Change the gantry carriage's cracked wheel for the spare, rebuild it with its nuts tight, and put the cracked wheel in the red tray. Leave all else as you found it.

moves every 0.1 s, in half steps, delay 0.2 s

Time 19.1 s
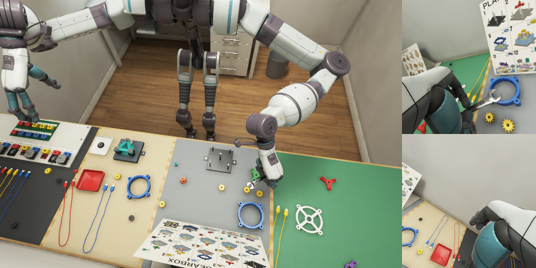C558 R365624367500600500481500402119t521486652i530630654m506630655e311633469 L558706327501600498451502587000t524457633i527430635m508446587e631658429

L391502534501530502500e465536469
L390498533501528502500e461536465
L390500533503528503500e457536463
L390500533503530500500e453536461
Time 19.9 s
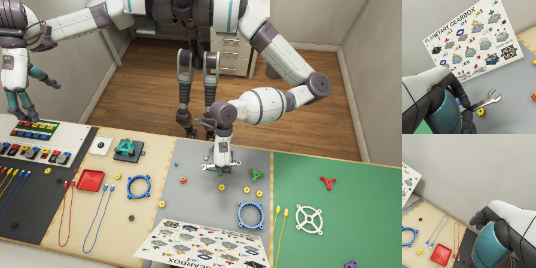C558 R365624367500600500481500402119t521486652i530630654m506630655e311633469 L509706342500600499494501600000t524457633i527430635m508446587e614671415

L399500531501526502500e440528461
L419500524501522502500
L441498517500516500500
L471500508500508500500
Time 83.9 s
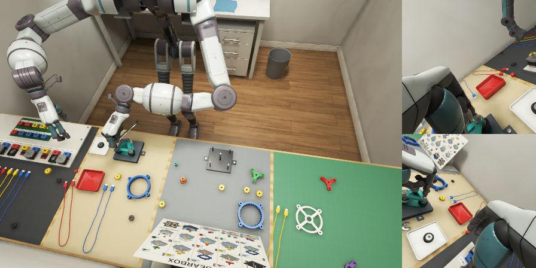C558 R329699390500600500530500405084t521506653i530610654m506610655e271653516 L388715374489594467533534588000t530445600i526440654m509445593e519687418

L516520541e514514517
L508530522e509514514
L503524507
hold
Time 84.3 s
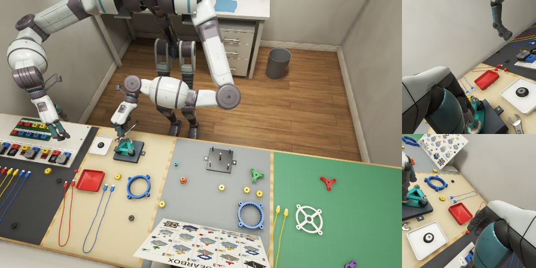C558 R329698390500600500530500405084t521506653i530610654m506610655e271652516 L394717390489594467533535588000t530445600i526440654m509445593e524690422

L500500500
hold
L499500496
L503500472
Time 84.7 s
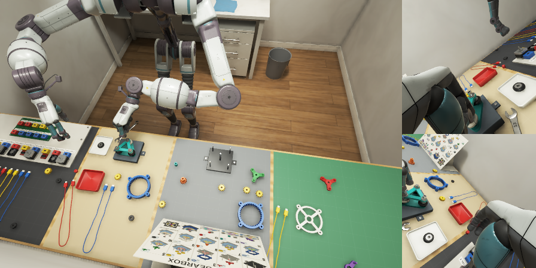C558 R329698390500600500530500405084t521506653i530610654m506610655e271653516 L395720391489594467533534588000t530445600i526440654m509445593e525692423

L509502451
L520502458e523482497
L532502482e532484502
L544504513i499496501e541494513
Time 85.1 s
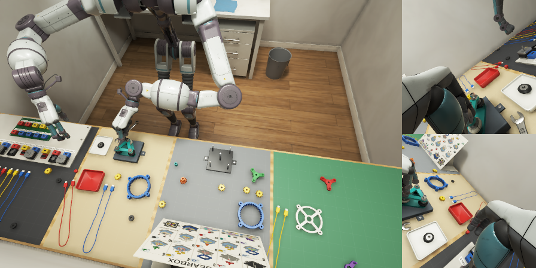C558 R329698390500600500530500405084t521506653i530610654m506610655e271653516 L395720385489594468533534588000t530446600i527444652m509445593e526690423

L538510541e534506519
L496510542i500502500e491516508
L450506525e447520492
L452500485i500502499e456506484
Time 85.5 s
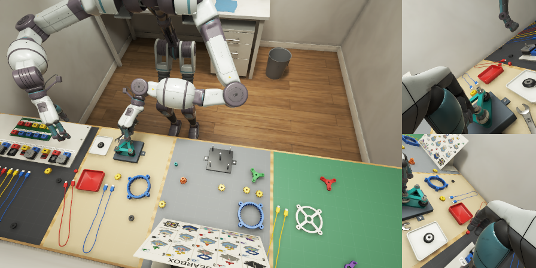C558 R330699390500600500530500405084t521506653i530610654m506610655e271653516 L402720389489594467533534588000t530445600i525438654m509445593e532689424

L488502453e493488488
L520500455
L533500484i500499500
L542500517i500499501
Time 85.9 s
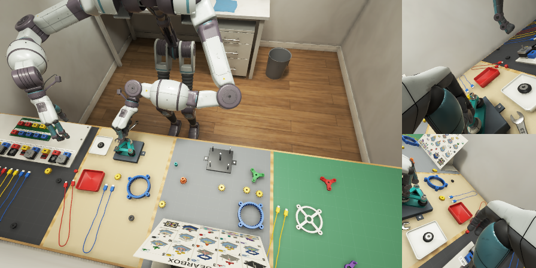C558 R329699390500600500530500405084t521506653i530610654m506610655e271653516 L395720385490594468533534588000t530446600i526441653m509445593e526690422

L535502546i500501500
L493504549i501506498e492514506
L451504529i502510497e450516489
L452500485e455502482
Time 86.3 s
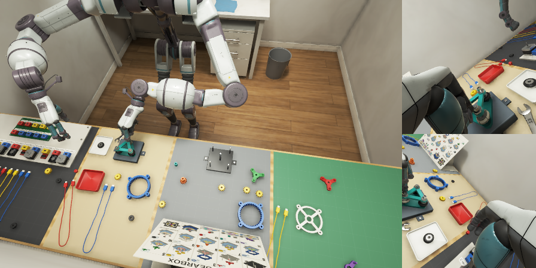C558 R330699390500600500530500405084t521506653i530610654m506610655e271653516 L402720388489594467532534588000t530445600i525434655m509445593e532689424

L485502453i500501500e493488488
L519500456i500499500
L534500485i500501500
L544500519i500501500
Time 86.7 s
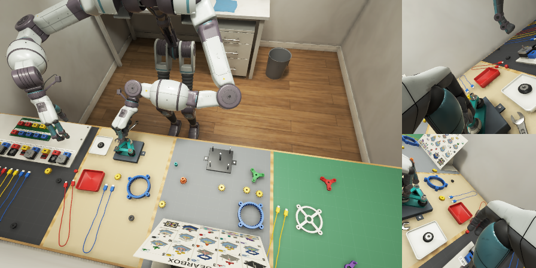C558 R329699390500600500530500405084t521506653i530610654m506610655e271653517 L395720385490594468533534588000t530445600i526443653m509445593e525690422

L535502546i500502499e535504518
L492502548e491512505
L449502529i501507498e448518490
L455500485i500501500e457506486
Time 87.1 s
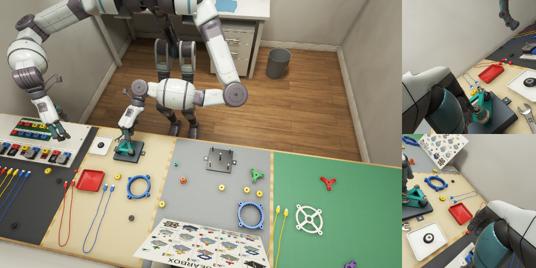C558 R330699390500600500530500405084t521506653i530610654m506610655e271653516 L402720388489594467533534588000t530445600i526439654m509445593e532689424

L489502455e494488489
L522500457e523482497
L533498484
L542500517
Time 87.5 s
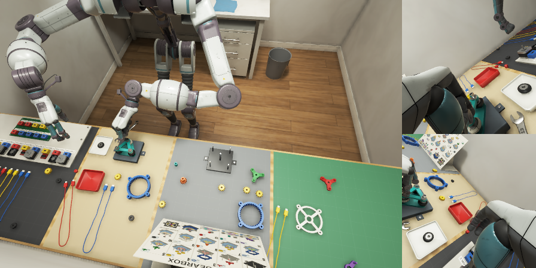C558 R329699390500600500530500405084t521506653i530610654m506610655e271653517 L395720385490594468533534588000t530446600i526441654m509445593e525690422

L535500546
L493502549e492514506
L448500532i501507498e450516489
L453498487e456502481
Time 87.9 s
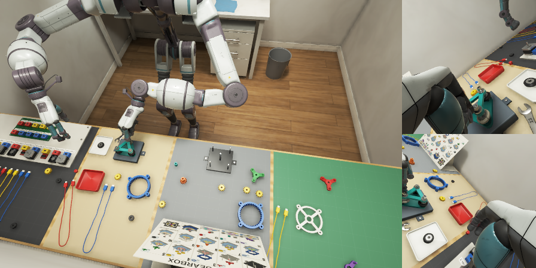C558 R330699390500600500530500405084t521506653i530610654m506610655e271653516 L402720388489594468533534588000t530445600i525438654m509445593e532689425

L488502453i500501500e494488489
L520502455e523484497
L535498482
L542500520
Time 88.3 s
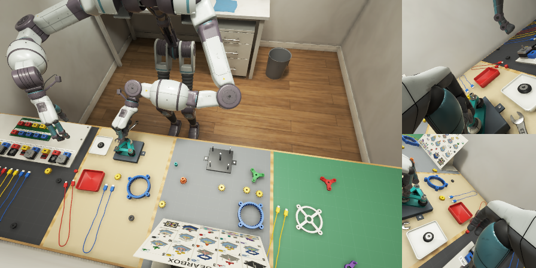C558 R329699390500600500530500405084t521506653i530610654m506610655e271653517 L395720385490594468533534588000t530446600i526440654m509445593e525690422

L533500548
L492500550e492514506
L448500532i501507498e450516489
L455500485i500501500e458502483
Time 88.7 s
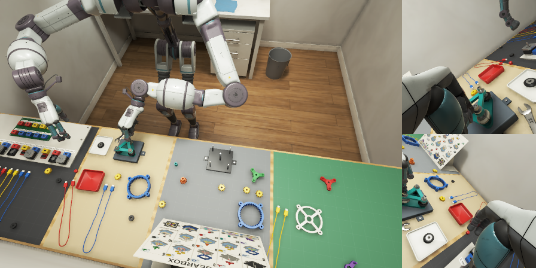C558 R330699390500600500530500405084t521506653i530610654m506610655e271653516 L402720388489594468532534588000t530445600i526439654m509445593e532689425

L488502450e493488488
L508500440e512482490
L509498451e509486492
L506500472e506492495
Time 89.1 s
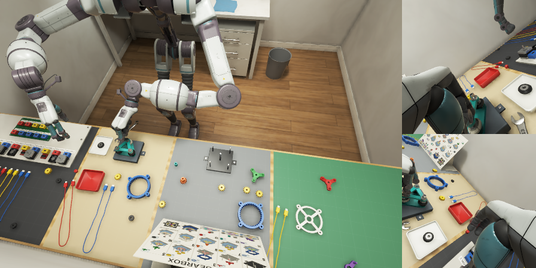C558 R329699390500600500530500405084t521506653i530610654m506610655e271653517 L395720384490594468533534588000t530446600i526440654m509445593e525690422

hold
hold
hold
L513500516
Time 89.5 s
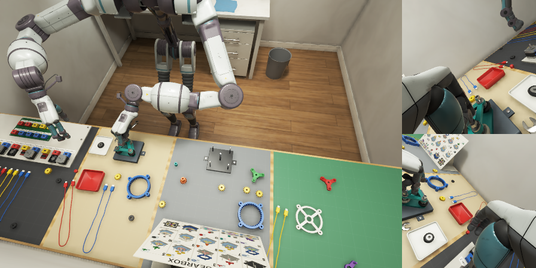C558 R329699390500600500530500405084t521506653i530610654m506610655e271653516 L396720379490594468533534588000t530446600i526440654m509445593e526688421

L526500533
L536500548
L530500553e529504517
L491502549e488510504
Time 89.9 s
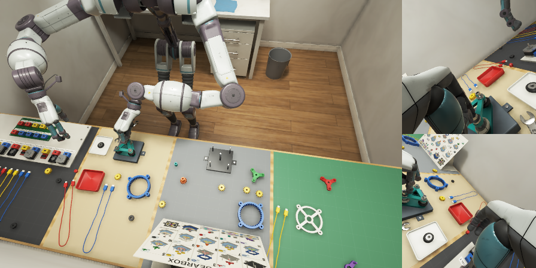C558 R329699390500600500530500405084t521506653i530610654m506610655e271653516 L398720382489594468533534588000t530446600i526440654m509445593e529689423

L447500527i501505498e447516489
L452500485i500501500e455506482
L487500452e491490486
L520500455i500499500e523484497
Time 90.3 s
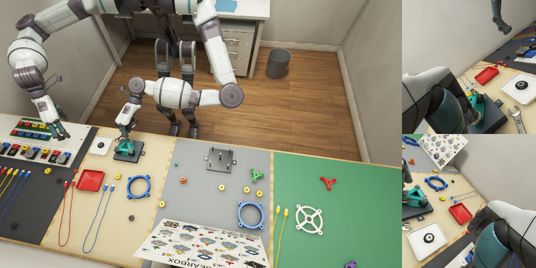C558 R329698390500600500530500405084t521506653i530610654m506610655e271653516 L396720390489594467533534588000t530446600i526441653m509445593e528691424

L535498482e533488506
L544500519e540496514
L533500548i500501500e532504518
L491502549e489516506
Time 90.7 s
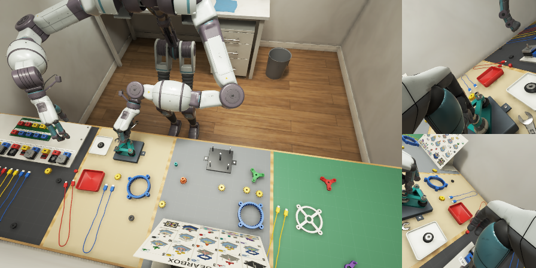C558 R329699390500600500530500405084t521506653i530610654m506610655e271653517 L399719383490594467533534588000t530446600i526437654m509445593e528689422

L447498527i500503499e447518492
L455500485e457504486
L489500452i500501500e494488489
L522502457e523484497
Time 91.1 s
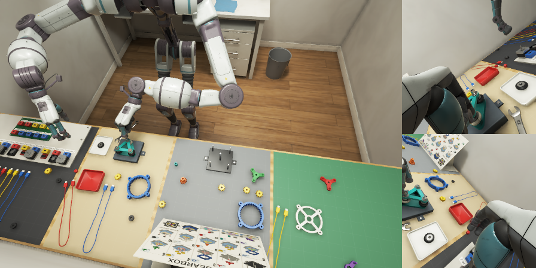C558 R329698390500600500530500405084t521506653i530610654m506610655e271653516 L396719390489594467533534588000t530446600i526440654m509445593e527691424

L535500482
L542500517
L532498546i501504499
L491500549e491514505
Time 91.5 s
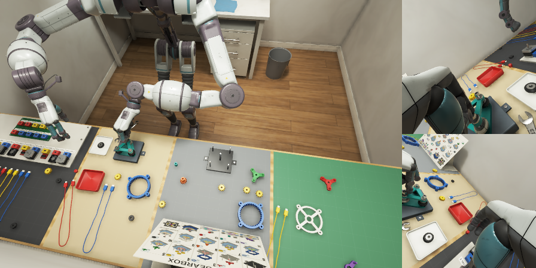C558 R329699390500600500530500405084t521506653i530610654m506610655e271653517 L399719383490594467533534588000t530445600i525437655m509445593e528689422

L449500529i501507498e449516488
L455500485i500502499e458502483
L491502454i500501500e494488489
L522500457
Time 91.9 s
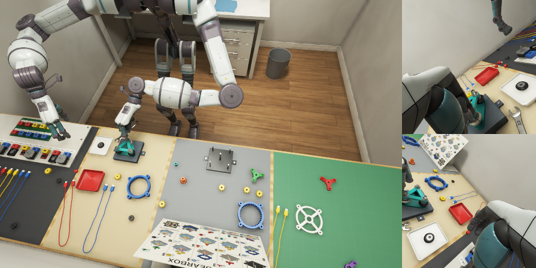C558 R330698390499600500530500405084t521506653i530610654m506610655e271653516 L397719390489594467533535588000t530445600i526440654m509445593e527691424

L535500482i500501500
L542500517i500501500
L534500545i500504499e535502518
L491500549e491512505
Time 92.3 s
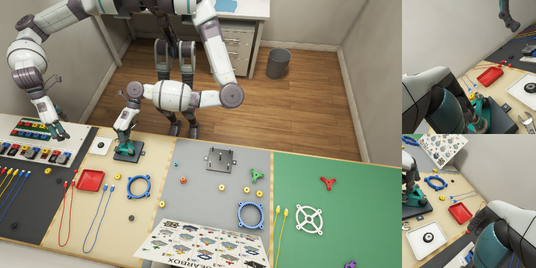C558 R329699390500600500530500405084t521506653i530610654m506610655e271653517 L399719383490594467533534588000t530445600i525437655m509445593e528689422

L449498529i501506498e448518490
L455502485i500501500e457506486
L488502450e493488488
L508500440e512482490
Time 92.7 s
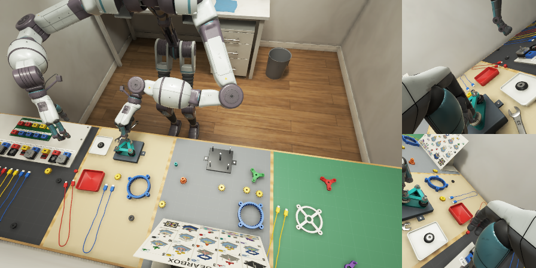C558 R329698390500600500530500405084t521506653i530610654m506610655e271653516 L396719390489594467533534588000t530446600i526441653m509445593e527691424

L509500451e509486492
L504500471
L500498490
hold
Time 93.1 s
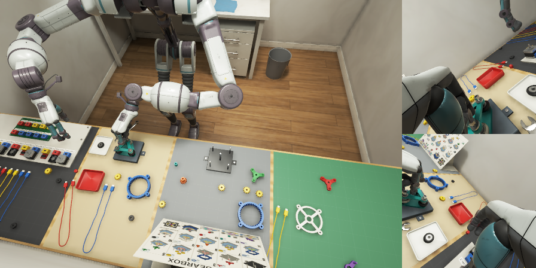C558 R330698390500600500530500405084t521506653i530610654m506610655e271653516 L396719379490594468533534588000t530445600i526441654m509445593e526689421

hold
L504486499
L509476495
L517480489
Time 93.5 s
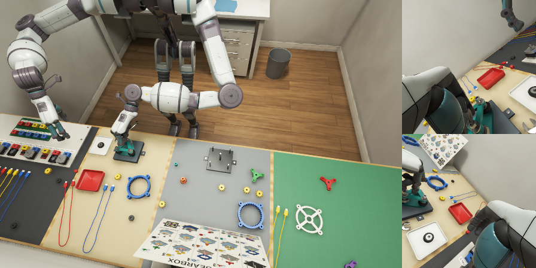C558 R329699390500600500530500405084t521506653i530610654m506610655e271653516 L396719379490594468533534588000t530445600i526441654m509445593e526688421

L524498485
L521516488e525494505
L515526493
L506522498
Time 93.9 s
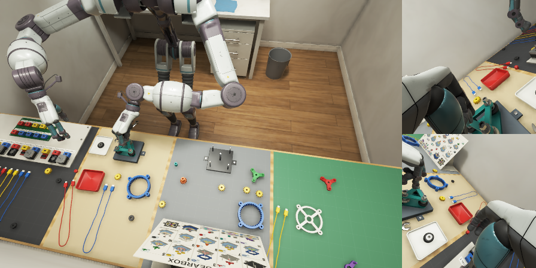C558 R329699390500600500530500405084t521506653i530610654m506610655e271653516 L400716377490594468533534588000t530445600i526441654m509445593e529687421

hold
hold
hold
L506500472
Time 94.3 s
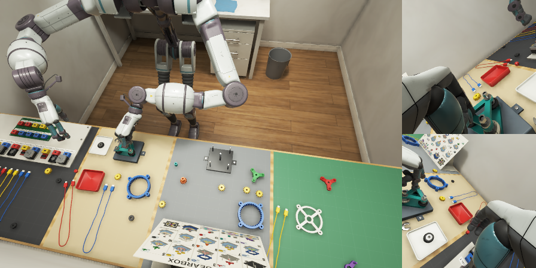C558 R329699390500600500530500405084t521506653i530610654m506610655e271653516 L401720376489594468533534588000t530445600i526441654m509445593e531687422

L511502450
L522500454
L532502479i499497501e528484503
L544504510i499496502e541488513
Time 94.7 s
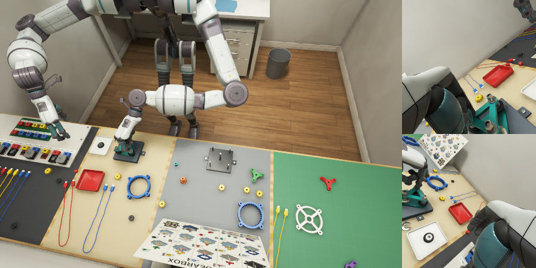C558 R329698390500600500530500405084t521506653i530610654m506610655e271653517 L401720371489594468533534588000t530445600i526444652m509445593e532686422

L540510540i500499500e538500521
L496510542i501503499e496516508
L450508525i500502499e453522489
L453500484e456508481
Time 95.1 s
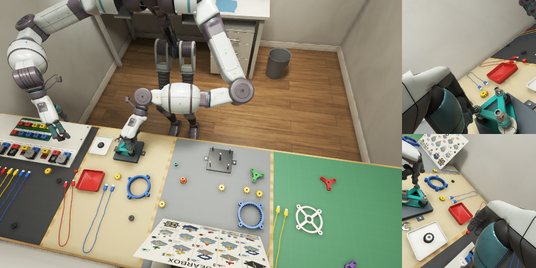C558 R330699390500600500530500405084t521506653i530610654m506610655e271652516 L408720374489594468533534588000t530446600i526440654m509445593e538684424

L486500454e487490487
L520500455e516484497
L535498482i500498501e529488507
L542500517e539496517
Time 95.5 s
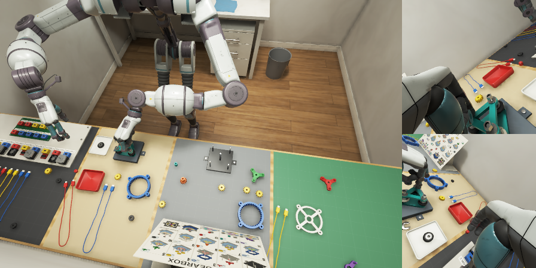C558 R329699390500600500530500405084t521506653i530610654m506610655e271653516 L401720370490594468533534588000t530446600i526441653m509445593e532686421

L535502546e538502521
L492504548i501506498e496514508
L450504527e456520490
L455500485i500502499e456508481
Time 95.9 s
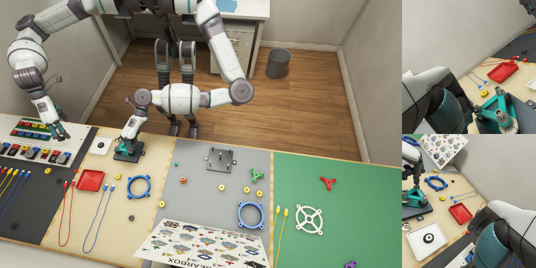C558 R330699390500600500530500405084t521506653i530610654m506610655e271653516 L408720374489594467533534588000t530445600i526437655m509445593e538684424

L488502453i500499500e489490486
L520502455
L535498482
L542500520i499498501
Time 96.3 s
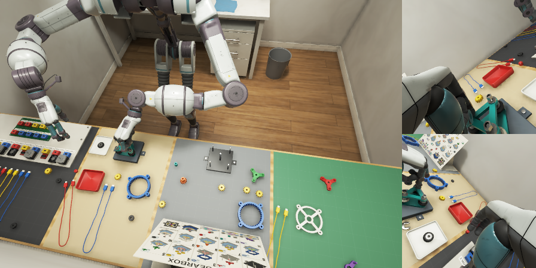C558 R329699390500600500530500405084t521506653i530610654m506610655e271653516 L401720370490594468533534588000t530446600i526441653m509445593e532686421

L535500546
L493502549i500504499e498512507
L450502530i501506498e456514487
L452500485i500502499e456504481
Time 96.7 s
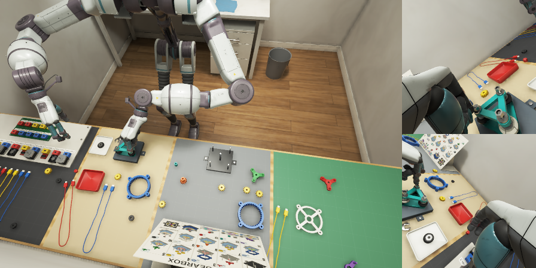C558 R330699390500600500530500405084t521506653i530610654m506610655e271653516 L408720373489594468532534588000t530445600i525437655m509445593e538685424

L486502454e487490487
L520502455
L535500482i500500501
L544500519i500500501
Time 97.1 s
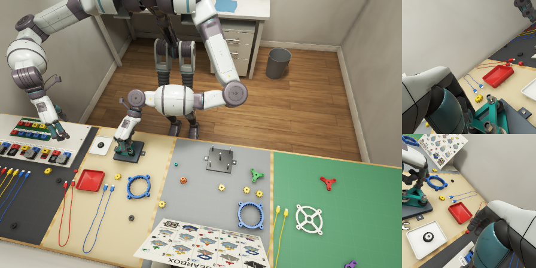C558 R328699390500600500530500405084t521506653i530610654m506610655e271653517 L401720370490594468533534588000t530445600i526442653m509445593e532686422

L535500546i501505499
L492500548i501505499e497510505
L449500529e456514487
L452500485i501504499e458504480
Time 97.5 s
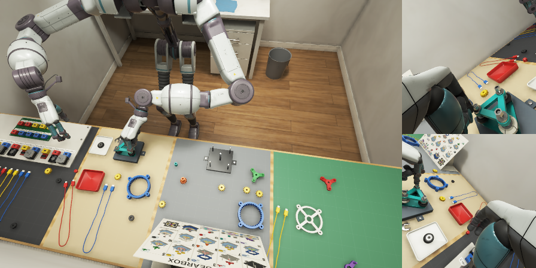C558 R330699390500600500530500405084t521506653i530610654m506610655e271653516 L408720373489594468532534588000t530445600i525436655m509445593e538685424

L486502454i500502499e490492488
L520500455e519484498
L533498484i500501500e531488506
L545498518e541494516
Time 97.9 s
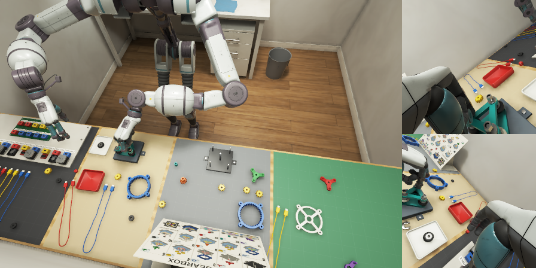C558 R329699390500600500530500405084t521506653i530610654m506610655e271653517 L401720371490594468533534588000t530445600i526441653m509445593e532686421

L537500545i501506498e538502521
L492500548i501508498e496514508
L449500529i501508498e454520491
L455500485i500501500e458506483
